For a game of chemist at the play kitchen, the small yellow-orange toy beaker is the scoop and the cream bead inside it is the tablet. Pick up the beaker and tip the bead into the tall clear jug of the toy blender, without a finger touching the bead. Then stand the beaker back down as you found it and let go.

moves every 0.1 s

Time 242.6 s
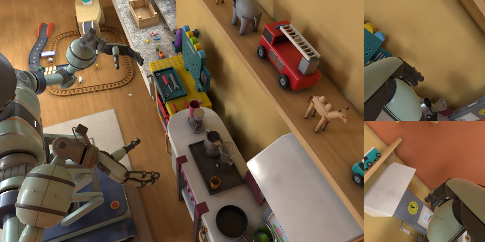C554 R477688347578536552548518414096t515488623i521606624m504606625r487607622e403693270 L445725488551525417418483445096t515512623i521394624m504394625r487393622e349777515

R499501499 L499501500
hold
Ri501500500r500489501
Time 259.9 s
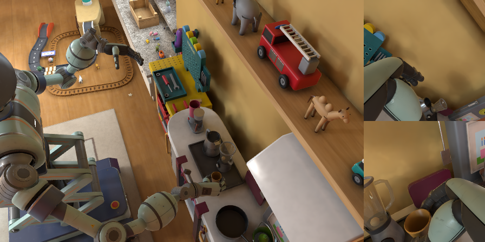C554 R540811390530564571594494466035t515519625i524571626m506569625r490543556e439763313 L445725488551525417418483445096t515512623i521394624m504394625r487393622e349777515

R497527499507503502500e491526519
R497525499e494520519
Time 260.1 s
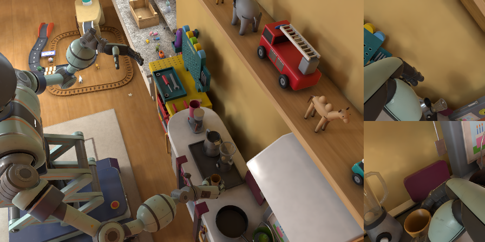C554 R539817390531560574593498463035t515519625i524571626m506569625r490543556e436769316 L445725488551525417418483445096t515512623i521394624m504394625r487393622e349777515

R498518500e498511517
R498513501e501506515
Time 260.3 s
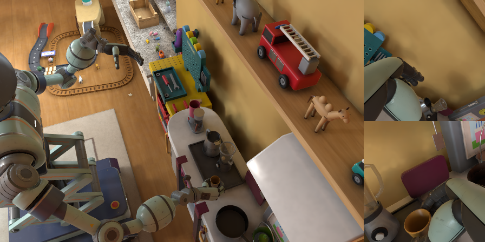C554 R539821390531560574593498463035t515519625i524571626m506569625r490543556e434773318 L445725488551525417418483445096t515512623i521394624m504394625r487393622e349777515

R498508500
R498506500
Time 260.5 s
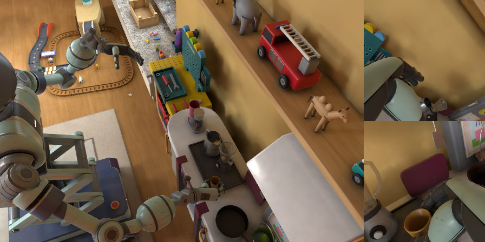C554 R539823390531560574593498463035t516519625i524571626m506569625r490543556e434774319 L445725488551525417418483445096t515512623i521394624m504394625r487393622e349777515

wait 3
R497503500t500505499i500497499m500498499
Rt500501500i500500501m500500501
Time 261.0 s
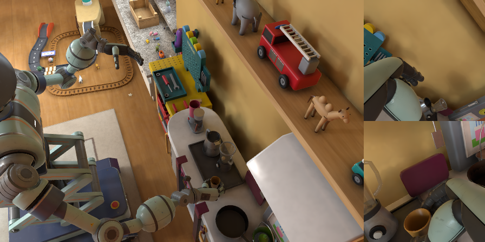C554 R539823390531559574593498463035t516519625i524571626m506569625r490543556e434774320 L445725488551525417418483445096t515512623i521394624m504394625r487393622e349777515

Rt500499500i500501500m500501500
R497502499
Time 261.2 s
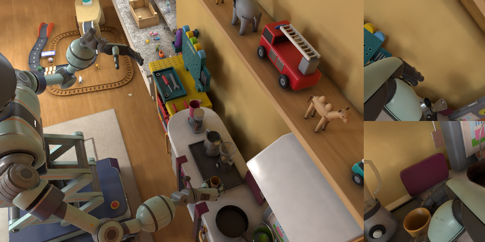C554 R539823390531560574593498463037t516519625i524572626m506570625r490543556e433775320 L445725488551525417418483445096t515512623i521394624m504394625r487393622e349777515

Rt500499500i500501499m500501499
R498499499t500498500i500502500m500501500
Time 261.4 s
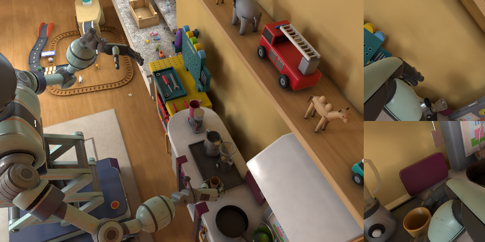C554 R539823390531560574593498463038t516518625i524572626m506570625r490543556e433775319 L445725488551525417418483445096t515512623i521394624m504394625r487393622e349777515

R496496495t500495500i500505500m500505500e502497500
R493491490t499493500i500509500m500510501r500498505e499498493
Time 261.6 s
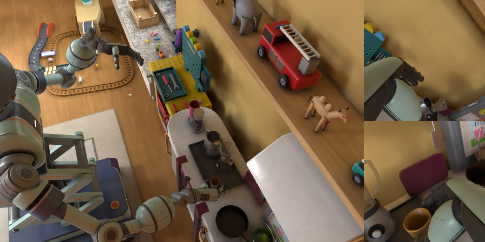C554 R538823389531560574593498463042t516516625i524574626m506572625r490543556e433775318 L445725488551525417418483445096t515512623i521394624m504394625r487393622e349777515

R490486484t499491500i500510500m500512501r500497506e498495484
R488481480t499490500i500511500m500512500r500498507
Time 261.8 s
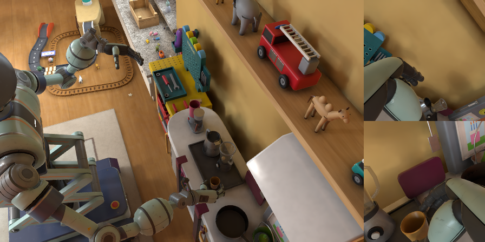C554 R537820386531560574593498463054t516511625i524581626m506580626r490541560e431775314 L445725488551525417418483445096t515512623i521394624m504394625r487393622e349777515

R486475476t499490500i500510500m500511500r500499505
R483471475i500507500m500508500r500500504
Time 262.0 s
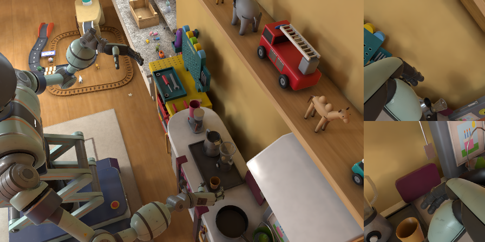C554 R535816382531560574593498463065t515506625i524586626m506585625r490540563e429773307 L445725488551525417418483445096t515512623i521394624m504394625r487393622e349777515

R483470477t500497500
R484472481
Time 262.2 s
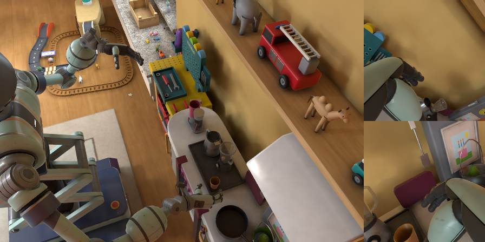C554 R532809377531560574593498463074t515502625i524591626m506591626r490540565e427769299 L445725488551525417418483445096t515512623i521394624m504394625r487393622e349777515

R486477486
R489482490
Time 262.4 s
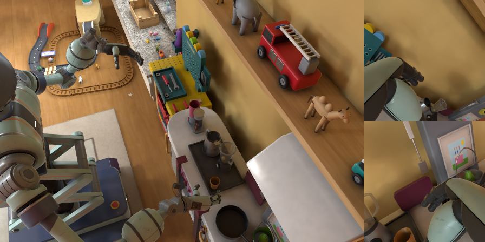C554 R528802372531560574593498463075t515501625i524591626m506591626r490540566e425766294 L445725488551525417418483445096t515512623i521394624m504394625r487393622e349777515

R493490495
hold
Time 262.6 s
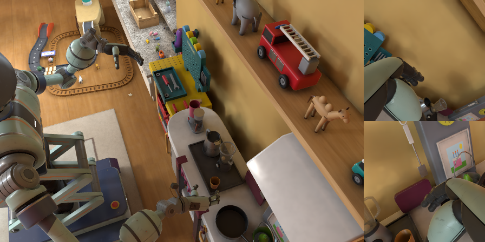C554 R527799371531560574593498463075t515501625i524591626m506591626r490540566e424764292 L445725488551525417418483445096t515512623i521394624m504394625r487393622e349777515

hold
hold
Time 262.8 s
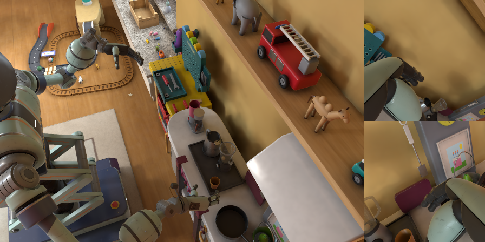C554 R527800371531560574593498463075t515501625i524591626m506591626r490540566e424764292 L445725488551525417418483445096t515512623i521394624m504394625r487393622e349777515

hold
hold
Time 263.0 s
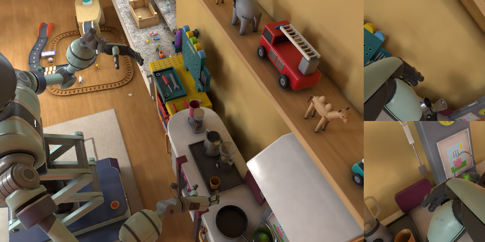C554 R527800371531560574593498463075t515501625i524591626m506591626r490540566e424764292 L445725488551525417418483445096t515512623i521394624m504394625r487393622e349777515

hold
hold
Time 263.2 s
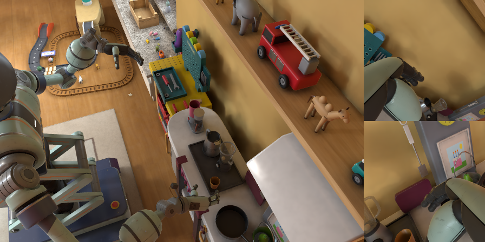C554 R527800371531560574593498463075t515501625i524591626m506591626r490540566e424764292 L445725488551525417418483445096t515512623i521394624m504394625r487393622e349777515

hold
hold
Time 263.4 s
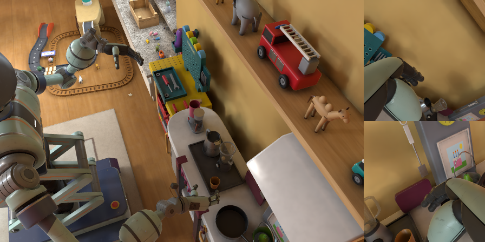C554 R527800371531560574593498463075t515501625i524591626m506591626r490540566e424764292 L445725488551525417418483445096t515512623i521394624m504394625r487393622e349777515

done
